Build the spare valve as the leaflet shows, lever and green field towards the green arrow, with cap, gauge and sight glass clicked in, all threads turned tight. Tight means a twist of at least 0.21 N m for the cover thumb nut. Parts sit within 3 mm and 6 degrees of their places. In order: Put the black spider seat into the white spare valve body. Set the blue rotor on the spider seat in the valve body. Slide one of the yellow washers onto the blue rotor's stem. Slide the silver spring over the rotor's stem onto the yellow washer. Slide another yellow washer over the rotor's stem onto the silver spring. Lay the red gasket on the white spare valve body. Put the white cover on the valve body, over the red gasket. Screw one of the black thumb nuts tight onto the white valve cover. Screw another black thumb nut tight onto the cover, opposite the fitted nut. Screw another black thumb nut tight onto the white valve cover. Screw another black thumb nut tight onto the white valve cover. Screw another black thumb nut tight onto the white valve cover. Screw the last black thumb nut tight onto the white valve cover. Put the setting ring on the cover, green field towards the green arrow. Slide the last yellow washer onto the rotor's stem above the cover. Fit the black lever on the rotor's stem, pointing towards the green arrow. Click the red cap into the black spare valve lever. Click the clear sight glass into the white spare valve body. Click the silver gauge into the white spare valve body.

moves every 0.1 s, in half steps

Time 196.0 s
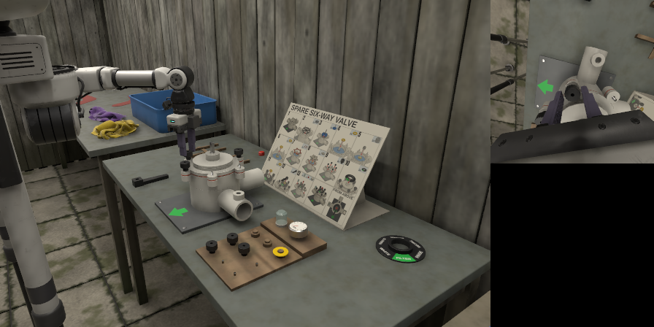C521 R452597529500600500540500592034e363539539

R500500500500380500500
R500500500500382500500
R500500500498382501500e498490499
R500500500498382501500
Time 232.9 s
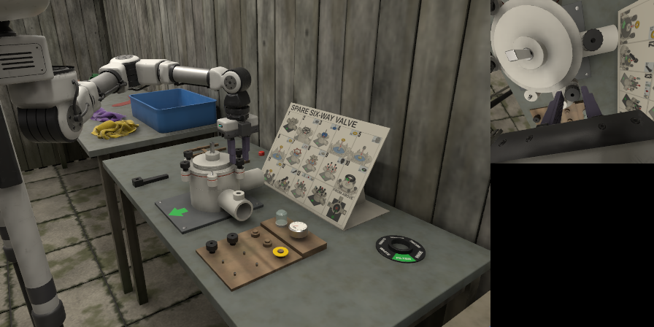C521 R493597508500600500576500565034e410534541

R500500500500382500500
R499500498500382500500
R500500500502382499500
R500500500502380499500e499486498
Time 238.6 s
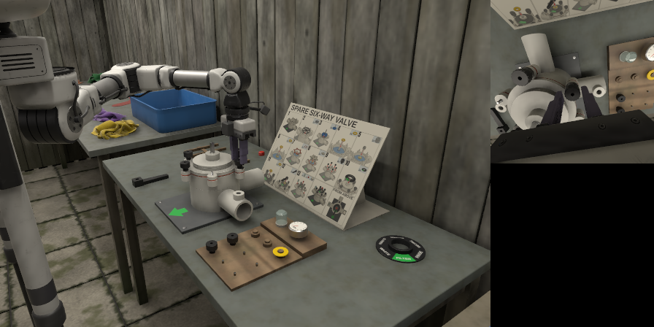C521 R493597508500600500558500419034e410539542

R499472498
R497448490500494500506
R489448464500466500500
R480470435500434500500
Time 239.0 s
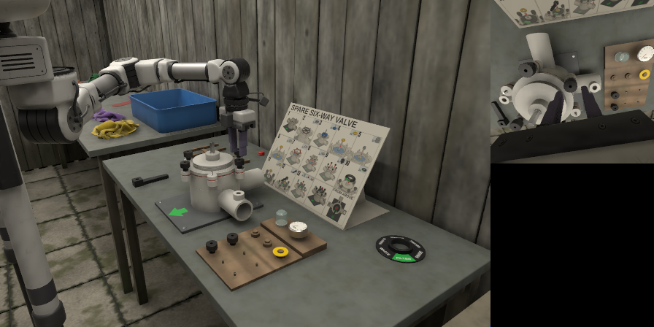C521 R493589505500600500565500424034e410535541

R475502416500414500500
R473528410500406500500
R473548410498406501500e531504493
R476556413498408501500e536510493
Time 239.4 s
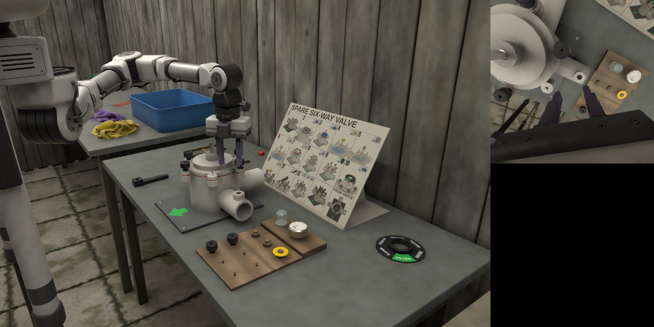C521 R488592490500600501595500469040e414532540

R475560416498412501500e541510490
R475560418500414500500e545512489
R475560418500414500500e554522484
R477560417500414500500
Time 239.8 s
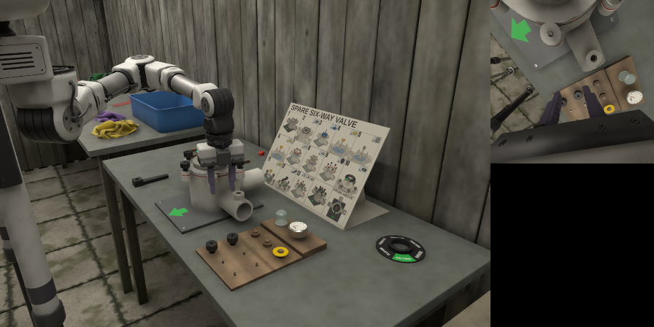C521 R482605471500600501593500536040e424534538

R475562418500414500500
R475560418499414498500
R477558423499420498500
R483552436498434501500
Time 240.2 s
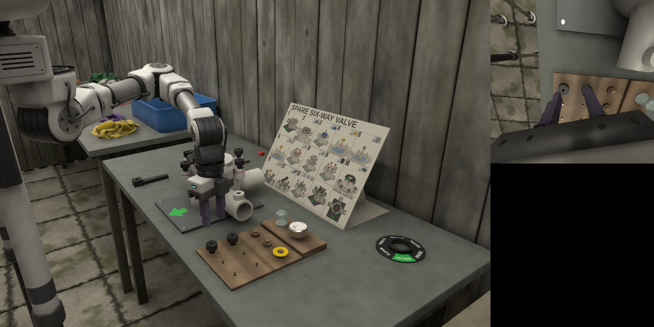C521 R478616456500600501563500578040e437540532

R490534461498460501500
hold
R498500499500496500500
hold
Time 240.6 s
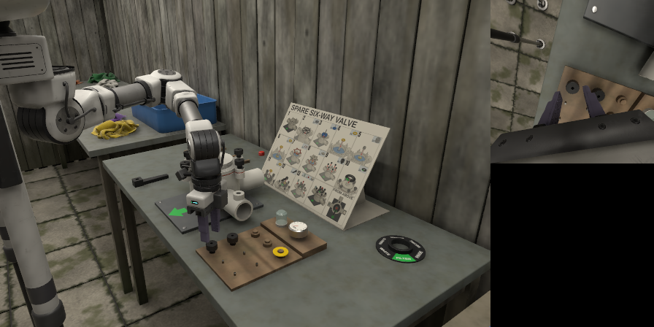C521 R476622449500600500542500591040e441544530

R500500500
hold
hold
R502524501
R502546501499500498500
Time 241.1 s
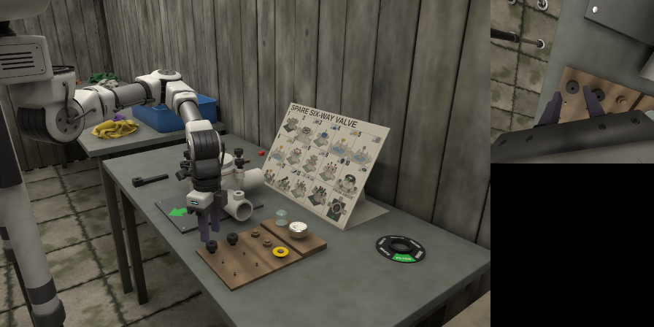C521 R476622449500600500542500591040e441545530

R502544501
R500524500
R500508500
hold
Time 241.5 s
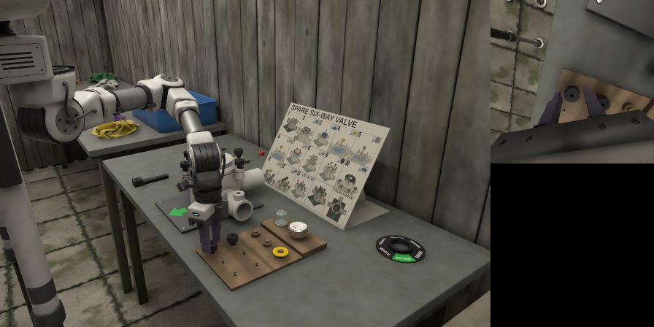C521 R476630449500600500542500591040e442548530

hold
R500500500502500499476
hold
hold
hold
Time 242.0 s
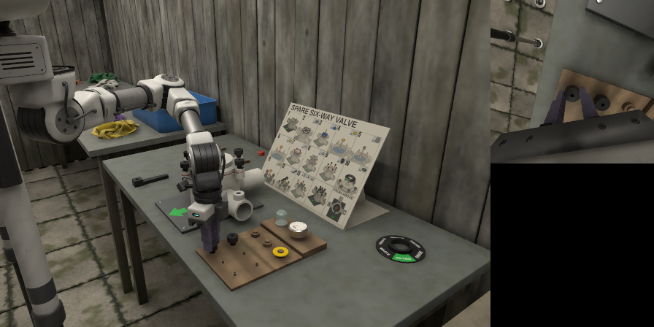C521 R476630449501600500542499591026e442548529

hold
hold
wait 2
R499470504
R499438511500496500500
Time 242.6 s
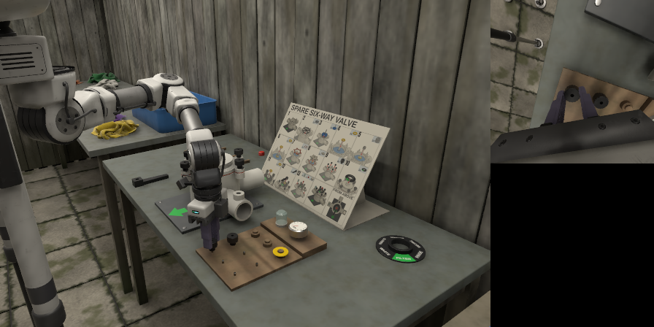C521 R476626450501600500541499591026e442547529

R499416532500478500500e457460525
R497414553498456501500
R495414573499440502500
R496416583501432502500
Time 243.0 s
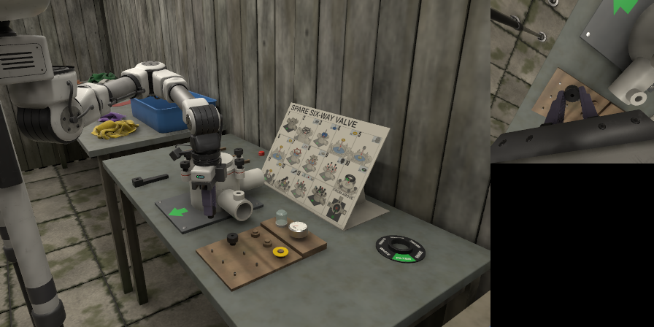C521 R476611459500600500517500599026e430538536

R495418587501430502500
R495420589500430500500
R495420589501430502500
R497420589501430502500
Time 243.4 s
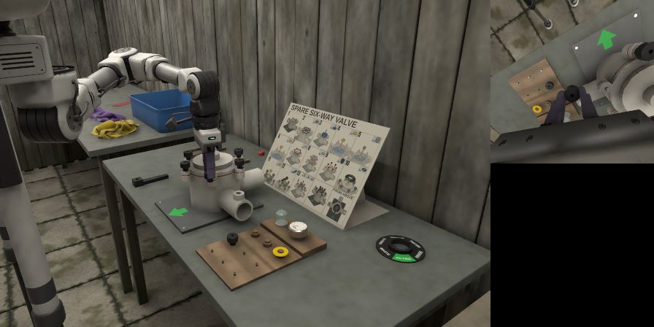C521 R475592479500600500461500592026e411529540

R497424593501428502500
R496432597502424499500
R495438600502420499500e429466494
R495442602501418502500e439472493
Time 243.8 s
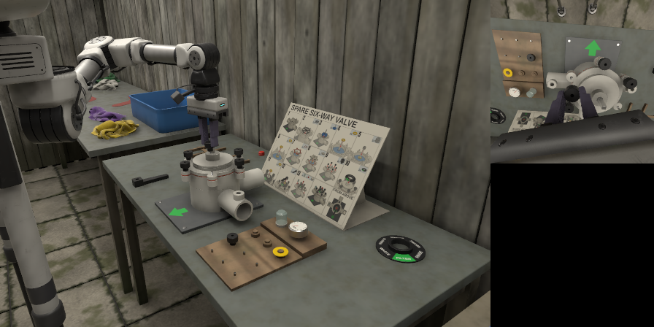C521 R474578499500600500419500559026e395520540

R495450608501414502500
R496460612500412500500
R494486612500410500500
R496516612500410500500
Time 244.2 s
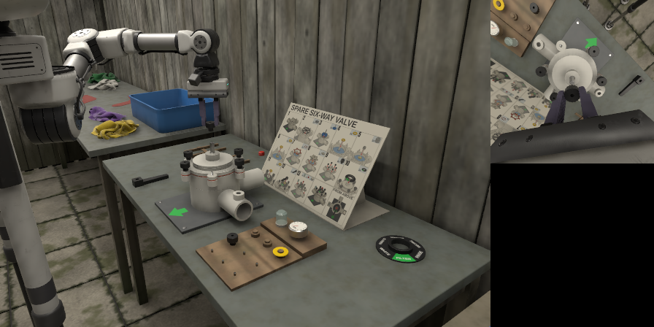C521 R473572522500600499400500499026e385515538

R495550602502418501500
R495572589502430501500
R497584572502444499500
R498582557502456499500
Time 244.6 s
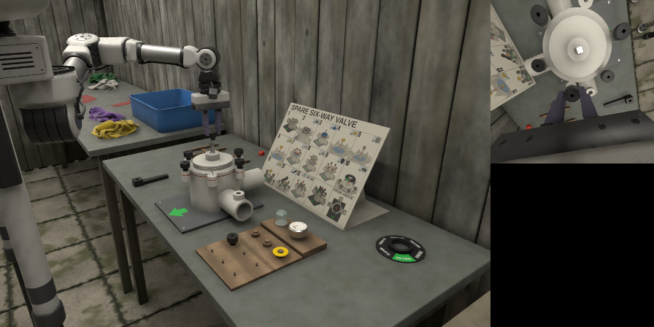C521 R472587539499600499411499454026e382518539

R500558534502474499500
R500528513500490500500
R500508500
hold
